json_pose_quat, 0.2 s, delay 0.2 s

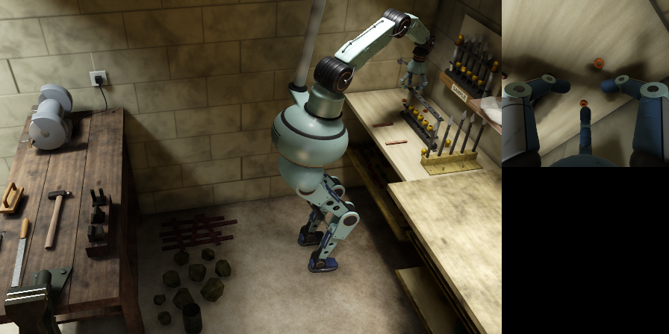R 527 314 799, -7 -1 -100, 98 20 -7, 50, tips 0 -33 133, 28 17 134, -28 17 133. Base. Camera -709 -1613 1963, 16 77 -62, 98 -20 0
{"arm": {"position": [0.527, 0.314, 0.799], "rotation": [0.024, -0.632, -0.774, 0.028], "gripper": 0.050, "thumb": [0.000, -0.033, 0.133], "index": [0.028, 0.017, 0.134], "middle": [-0.028, 0.017, 0.133]}, "base": [0.000, 0.000, 0.000]}

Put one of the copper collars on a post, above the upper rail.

{"arm": {"position": [0.532, 0.347, 0.747], "rotation": [-0.001, -0.613, -0.790, 0.001], "index": [0.028, 0.016, 0.134]}}
